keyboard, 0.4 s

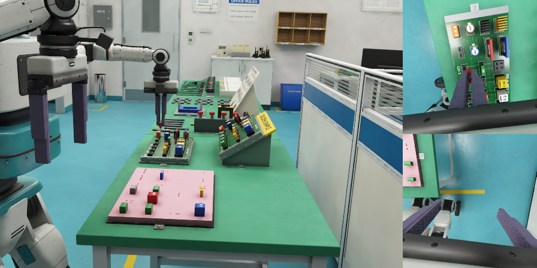R -250 219 774, 0 100 0, -19 0 -98, 128. L -150 366 1681, 0 100 -1, 100 0 -4, 8. Base. Camera 1280, 1 24 97, 100 -3 0

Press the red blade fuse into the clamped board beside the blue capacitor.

L> a16 f27 w38 x8
